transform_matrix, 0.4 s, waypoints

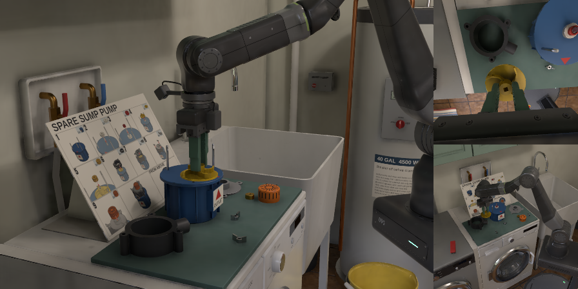R 630 -52 200, 0 0 -100, -61 -80 0, 22. Camera 855 976 530, -24 -93 -27, -97 25 -1
matrix: 0.796 -0.605 0.003 0.630 -0.605 -0.796 0.002 -0.052 0.001 -0.003 -1.000 0.200; gripper: 0.022

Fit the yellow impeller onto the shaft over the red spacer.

matrix: 0.659 -0.752 -0.004 0.614 -0.752 -0.659 0.000 -0.204 -0.002 0.003 -1.000 0.223; gripper: 0.000
